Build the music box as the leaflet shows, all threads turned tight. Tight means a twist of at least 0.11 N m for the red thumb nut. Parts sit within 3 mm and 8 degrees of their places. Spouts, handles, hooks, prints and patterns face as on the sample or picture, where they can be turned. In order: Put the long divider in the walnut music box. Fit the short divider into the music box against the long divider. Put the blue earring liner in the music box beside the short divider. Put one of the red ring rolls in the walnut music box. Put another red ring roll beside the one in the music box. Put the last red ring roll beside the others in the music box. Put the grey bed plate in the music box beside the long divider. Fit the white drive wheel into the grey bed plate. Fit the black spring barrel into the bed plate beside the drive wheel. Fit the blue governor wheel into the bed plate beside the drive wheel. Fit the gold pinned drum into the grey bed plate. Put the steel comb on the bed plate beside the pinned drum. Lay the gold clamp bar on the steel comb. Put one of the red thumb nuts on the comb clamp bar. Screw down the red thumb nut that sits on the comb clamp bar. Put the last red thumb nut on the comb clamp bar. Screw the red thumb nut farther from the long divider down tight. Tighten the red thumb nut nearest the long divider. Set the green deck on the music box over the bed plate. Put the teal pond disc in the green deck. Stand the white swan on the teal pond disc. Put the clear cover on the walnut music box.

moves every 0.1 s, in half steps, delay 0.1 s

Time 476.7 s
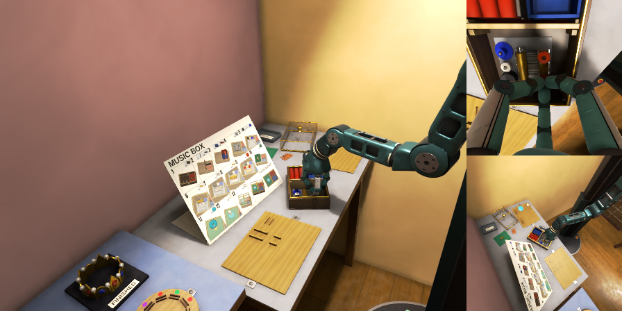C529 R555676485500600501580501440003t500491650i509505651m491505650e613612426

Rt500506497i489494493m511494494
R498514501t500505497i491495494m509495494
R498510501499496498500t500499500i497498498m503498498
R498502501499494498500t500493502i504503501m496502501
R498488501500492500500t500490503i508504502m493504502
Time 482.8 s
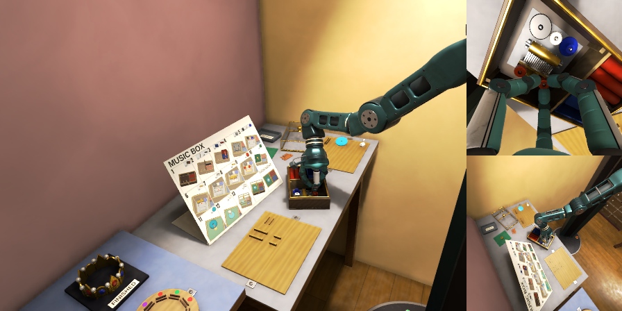C529 R556677495499600501522499597012t500485651i512507651m488507652e595600459

R501500497499596503500t500509496i487493493m514492492
R501502497498596501500t500510495i486492492m515491491
R500504496498596501500i488493492
R500504496501598502500t500505497i493496496m510494494
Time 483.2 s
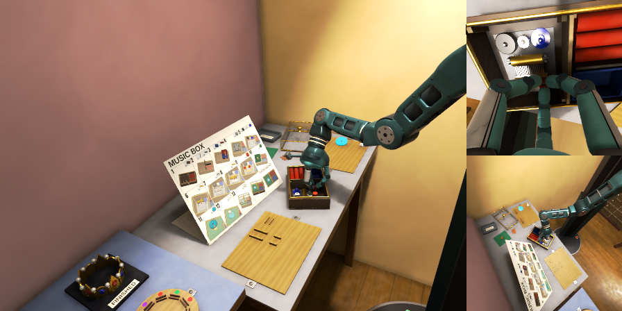C529 R556677495500600501579500561009t500487651i510506651m488507652e603608450

R500504496501596502500t500501500i498499499m506496497
R500504496501596502500
R499504496501596502500i497499499
R499504496500596500500
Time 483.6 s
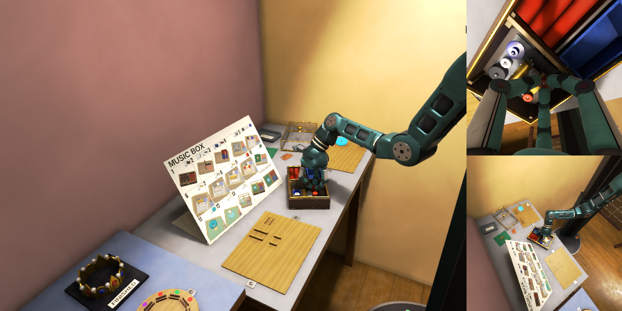C529 R556677495499600501600501495012t500486651i512507651m488507652e609615438

R499504496500594500500i495498498
R497504499501584502500t500503498i494497497
R498504501501570502500i493497497
R500504500500542500500t500502499i493497497m504498498
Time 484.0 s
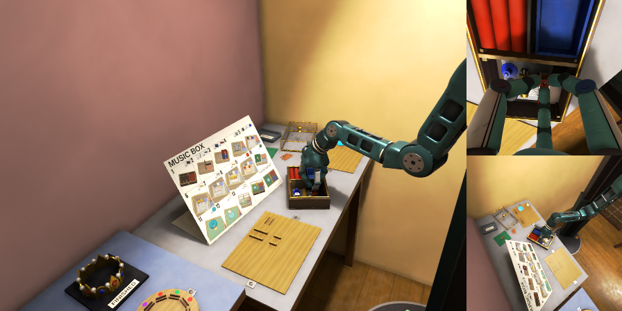C529 R556676495498600501580502440011t500487651i512507652m489506651e611617431

R499504498501516497500
Rm505497498
Rt500501500i494497497
Ri495498498m504498498
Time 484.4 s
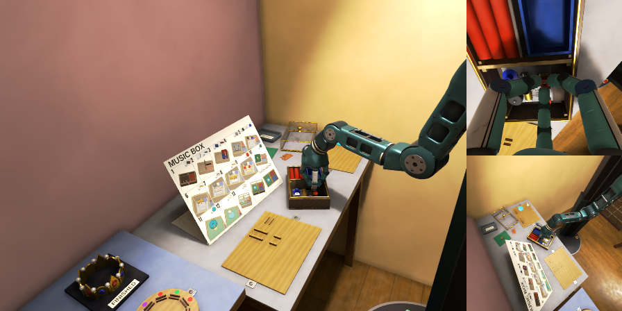C529 R556676495499600501575502434011t500486651i512507652m489506652e610617431

R499500498t500501500i498499499m501499499
R499494498499498498500t500499500i501500500m499500500
R499490498499488498500i501501500m498501500
R500488500502474499500t500497500i502501500
R501490502502452499500t500498500i503501500m496502500
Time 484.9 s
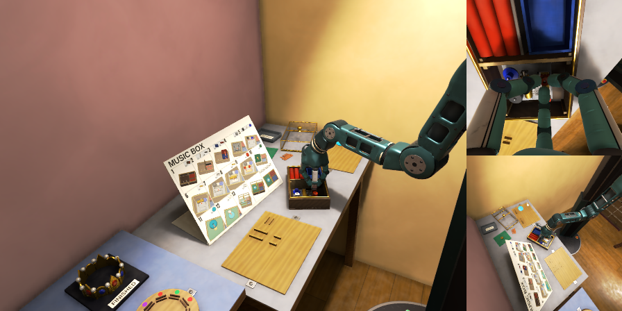C529 R555675495499600501579501438012t500486651i513507652m488507651e611617431

R503494501501432497500t500497501m497502501
R503498501499414498500i502501501m497502501
R501500502499404498500t500498501i502501501
R499500503500398500500t500498501
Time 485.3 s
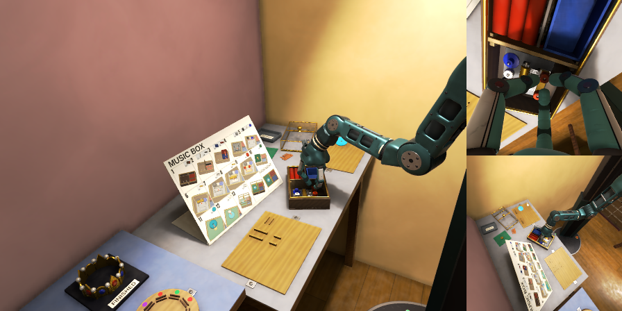C529 R556674495500600501599501486019t500483652i515509652m485509652e609615437

R499498503500396500500
R501498502502396499500
R500500500502396499500
R500500500499396498500
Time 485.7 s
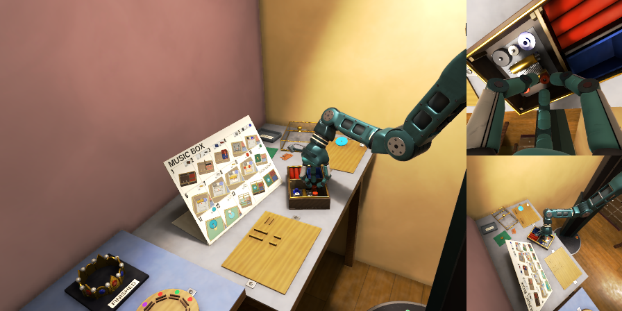C529 R556674495499600502582500557021t500481653i516509653m484509652e603609449

R498498501499398498500
R498498501499408498500
R500500500499422498500
R500502500500444500500
